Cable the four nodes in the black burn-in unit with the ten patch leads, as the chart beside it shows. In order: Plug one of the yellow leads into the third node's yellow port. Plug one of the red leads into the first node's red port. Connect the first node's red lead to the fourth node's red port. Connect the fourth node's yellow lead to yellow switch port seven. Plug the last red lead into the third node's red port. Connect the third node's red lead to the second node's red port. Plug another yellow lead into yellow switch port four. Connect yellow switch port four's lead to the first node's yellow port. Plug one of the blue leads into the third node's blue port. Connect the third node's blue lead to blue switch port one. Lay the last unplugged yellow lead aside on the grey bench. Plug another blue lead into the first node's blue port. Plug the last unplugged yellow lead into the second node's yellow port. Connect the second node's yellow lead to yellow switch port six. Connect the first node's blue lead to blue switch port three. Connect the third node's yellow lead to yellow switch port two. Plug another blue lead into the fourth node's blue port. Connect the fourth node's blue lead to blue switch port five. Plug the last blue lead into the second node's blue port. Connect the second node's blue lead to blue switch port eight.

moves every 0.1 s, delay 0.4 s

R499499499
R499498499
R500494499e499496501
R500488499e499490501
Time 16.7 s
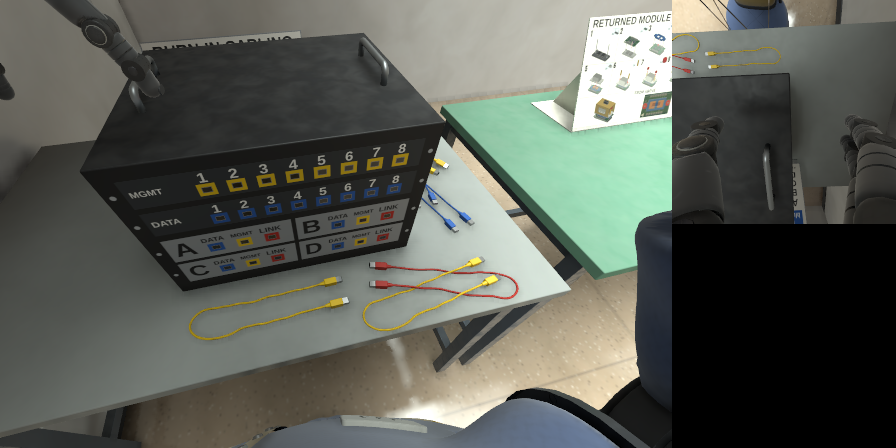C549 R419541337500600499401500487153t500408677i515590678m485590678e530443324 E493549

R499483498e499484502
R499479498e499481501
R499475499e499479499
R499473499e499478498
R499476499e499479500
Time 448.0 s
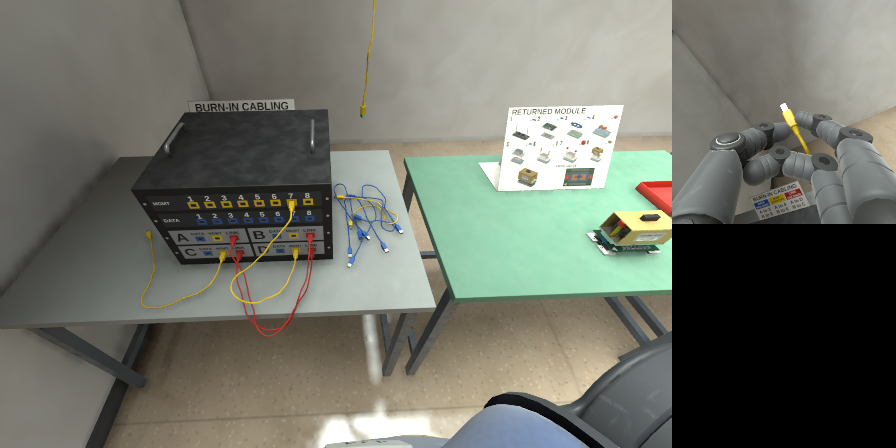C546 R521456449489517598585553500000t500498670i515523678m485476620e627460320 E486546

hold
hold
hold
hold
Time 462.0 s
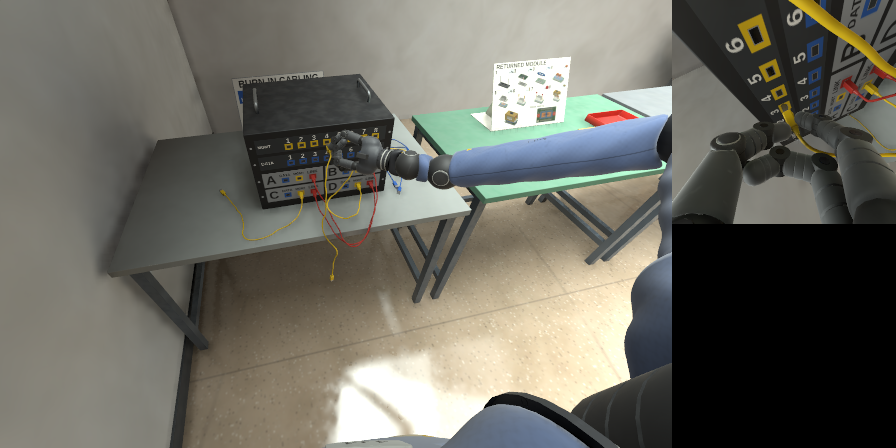C546 R495626450419514556483587454000t500498670i515523678m485476620e646559351 E486546

hold
hold
hold
hold
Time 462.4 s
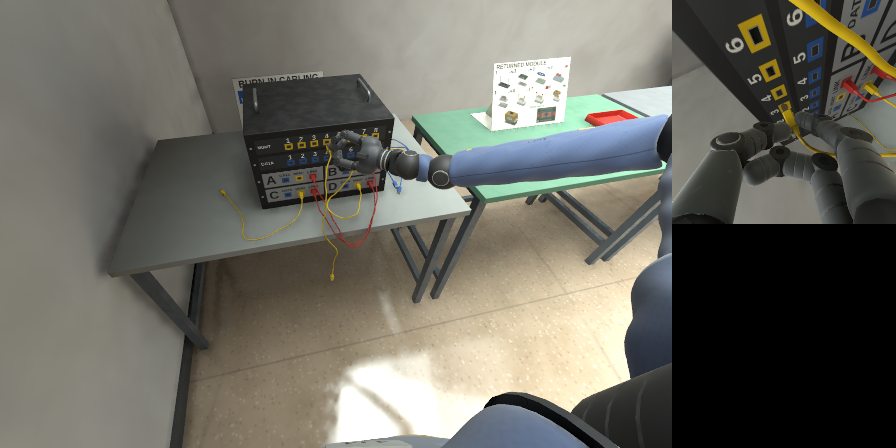C546 R495626450419514556483587454000t500498670i515523678m485476620e646559351 E486546

hold
hold
hold
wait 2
R499499503500500502500
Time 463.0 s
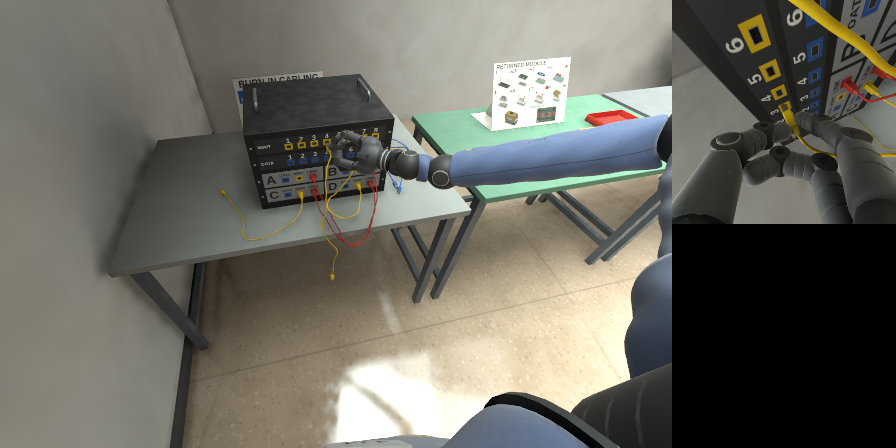C546 R495626450419514556483587454000t500498670i515523678m485476620e646559351 E486546

R499500507500500503500
R498501509500500504500
R498500509500500504500
hold
R499498501500500501500
hold
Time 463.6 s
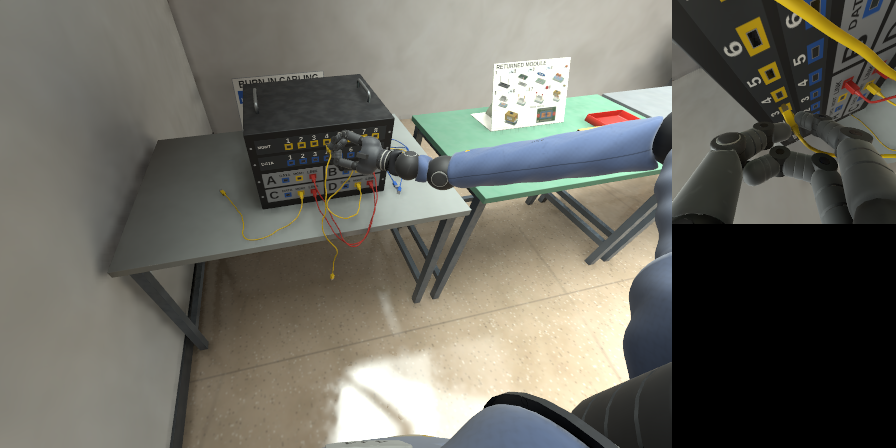C546 R495627451418512556481587454000t500498670i515523678m485476620e645560352 E486546

hold
hold
hold
hold
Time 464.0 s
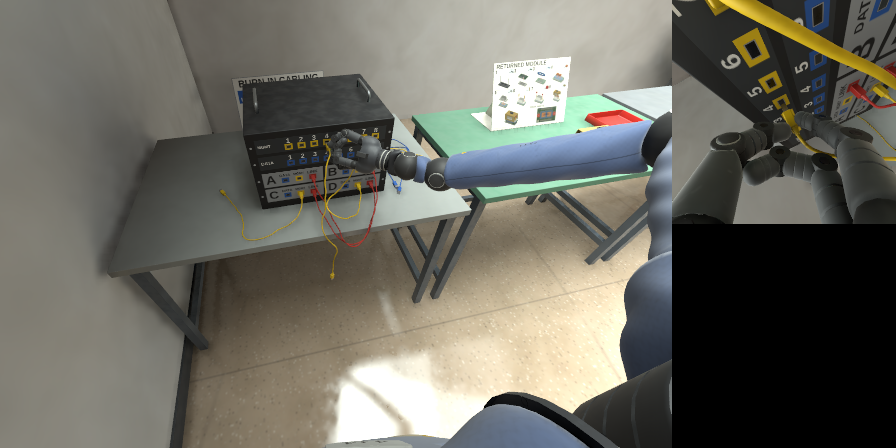C546 R495627454418509556478586454000t500498670i515523678m485476620e644562353 E486546

R499498499
hold
hold
hold
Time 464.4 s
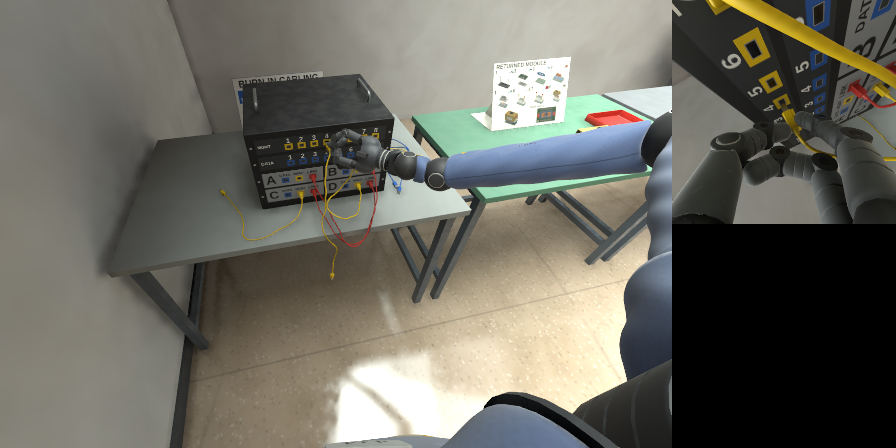C546 R495627454418509556478586454000t500498670i515523678m485476620e644562353 E486546

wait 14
R499498500
R498499501501501498500
R498499501501501497500
R498498502501501497500
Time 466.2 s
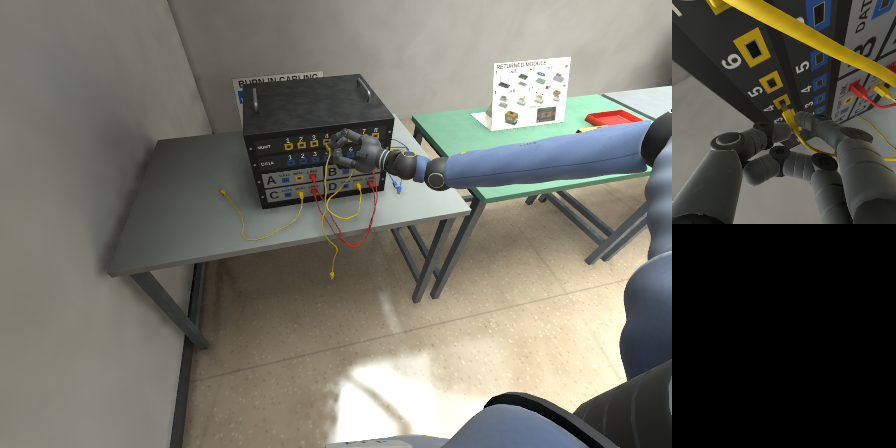C546 R495627454418509556478586454000t500498670i515523678m485476620e644562353 E486546

R498498502500501498500
R498499501
R499499501
R499498502500500501500
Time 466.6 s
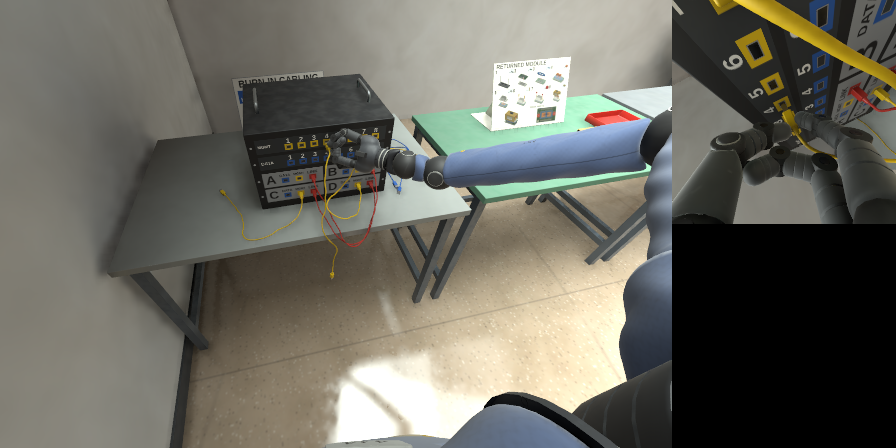C546 R495627455419511557480587455000t500498670i515523678m485476620e643562353 E486546

R499499502500500502500
R499499502500500502500
hold
R498498501501500498500t500502497
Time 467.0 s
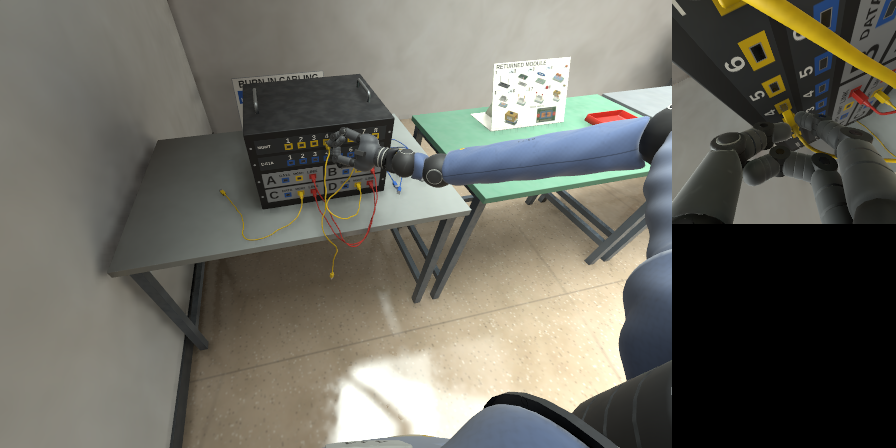C546 R494627456419512558481587455000t500498670i515523678m485476620e643561354 E486546

R498498501501500496500t500500498
R498498502501500495500t500499498
Rt500502497
R498497500501501498500t500507495
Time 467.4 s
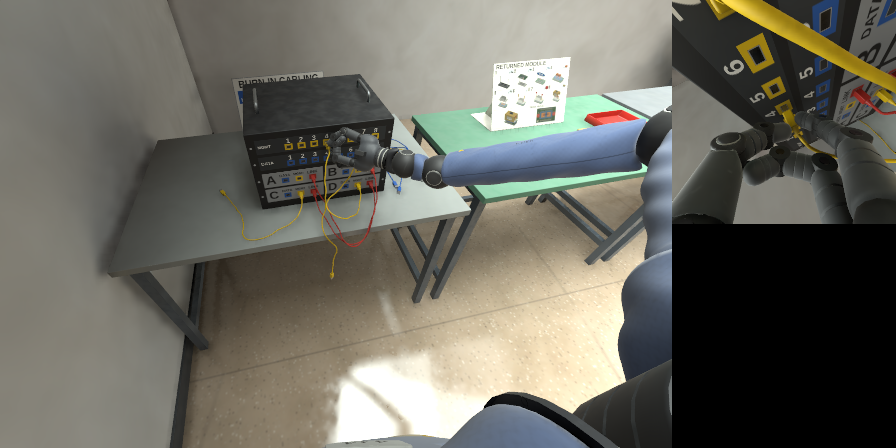C546 R494627457419510557479587455000t500498670i515523678m485476620e642562354 E486546

R499496501501501500500t500512493
R499496501500500503500
R499497501
R499498501500500502500
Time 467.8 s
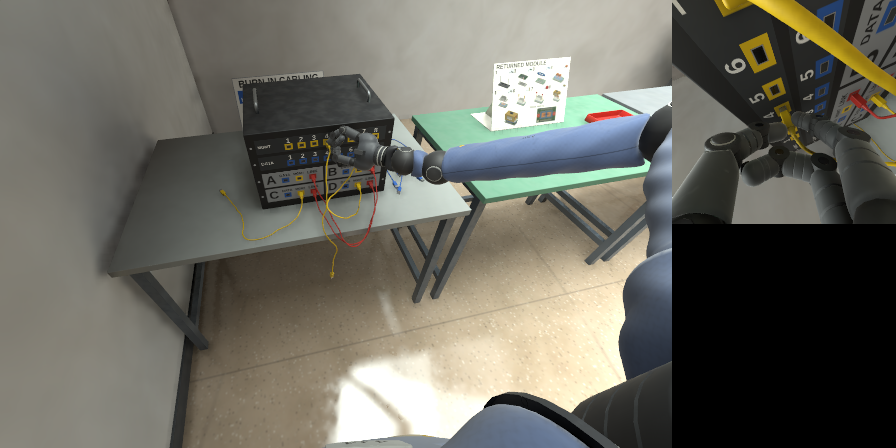C546 R494628457419514557484588455000t500493670i515518677m485475619e642560354 E486546

R499498501
hold
hold
hold
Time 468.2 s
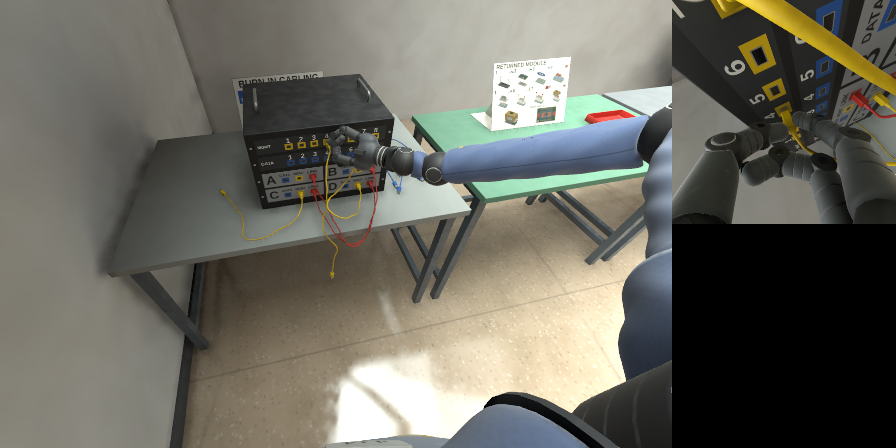C546 R494628457419513558482587455000t500494669i515520677m485475619e642561354 E486546

hold
R498497503
R498496505
R497496507
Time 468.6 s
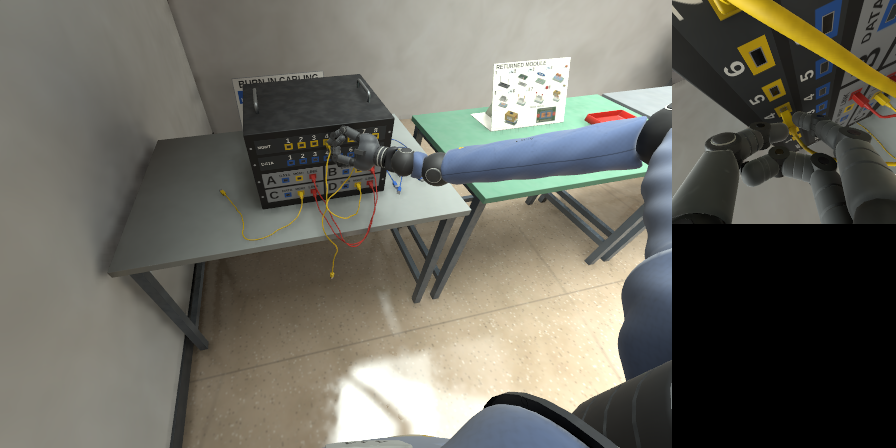C546 R494628458419512558481587455000t500494669i515520677m485475619e642562354 E486546

R496497506
R496497506
R497496506
R497495506
R497495506
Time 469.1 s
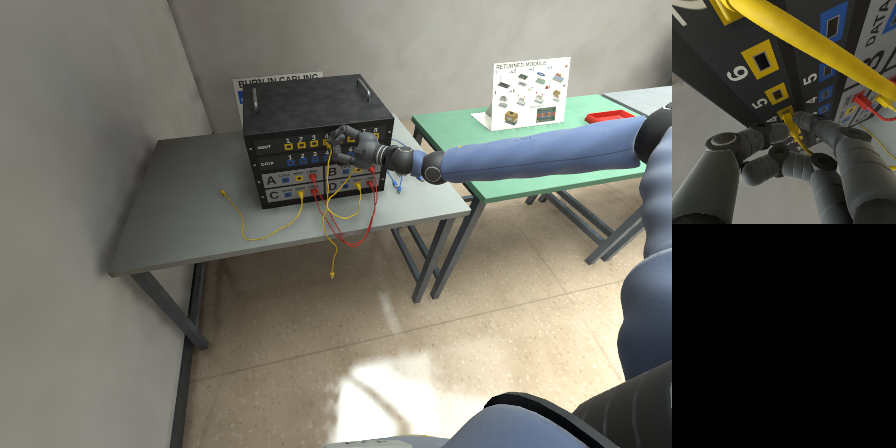C546 R494627459419512558481587455000t500495668i515520678m485475619e641562355 E486546

hold
hold
R497497503
R498498500
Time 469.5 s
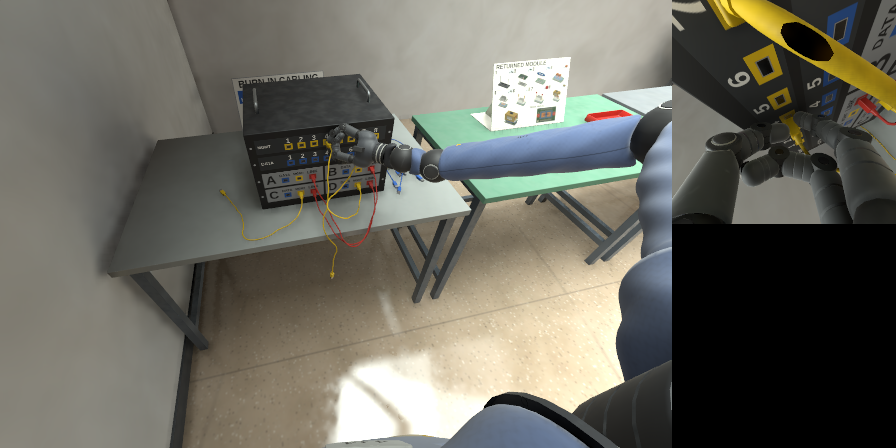C546 R494627461419513557481587455000t500496668i515521678m485475619e640562356 E486546

R499499497
R499499495
R499498495
hold
